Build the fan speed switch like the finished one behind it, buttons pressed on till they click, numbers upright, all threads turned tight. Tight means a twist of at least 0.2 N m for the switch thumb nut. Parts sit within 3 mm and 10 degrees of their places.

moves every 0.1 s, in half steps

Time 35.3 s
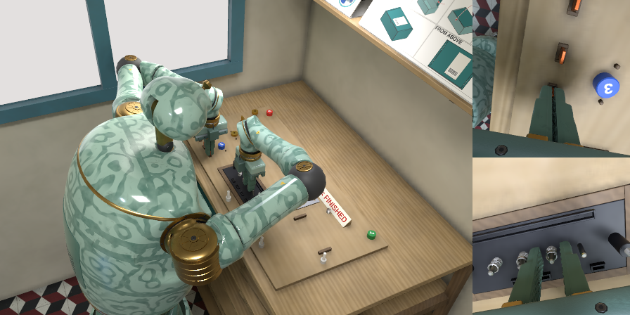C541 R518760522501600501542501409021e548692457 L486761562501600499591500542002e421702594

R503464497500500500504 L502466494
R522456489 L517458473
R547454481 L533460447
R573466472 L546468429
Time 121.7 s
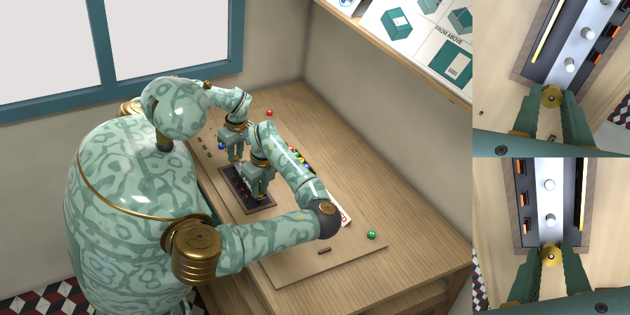C541 R525752506500600500587500550023e557709442 L507753545500600501415501447022e455719591

R497500500500606500500 L499504502500608500500e503538487
R498500499500564500500 L499504502498566499500
R498500499500522500500
hold
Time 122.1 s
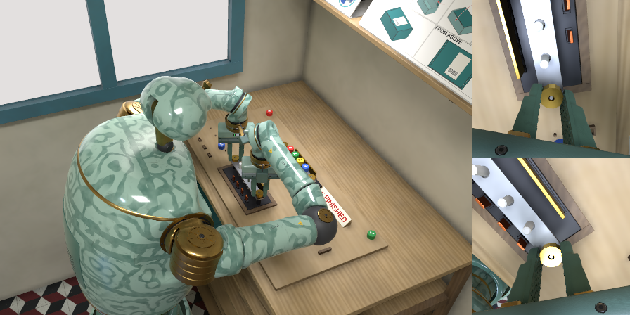C541 R525752506500600500600500500022e556714442 L508753545501600500400501497022e456724589

hold
R498500499500452500510 L499502502502452501510
R498498499500404500509 L499500502502406501509
R498498499500390500500 L498498499500390500500
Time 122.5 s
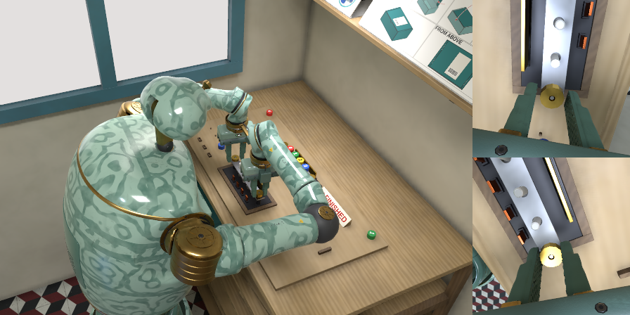C541 R525752506500600500594500535022e557711442 L507753546500600501407500463032e456721590

R498498499500390500500 L500498497500390500500
R500498500500388500500 L500498500500390500500e498476506
R500498500500390500500 L500498500500390500500
R500498500502392501500e503476497 L498498499500390500500
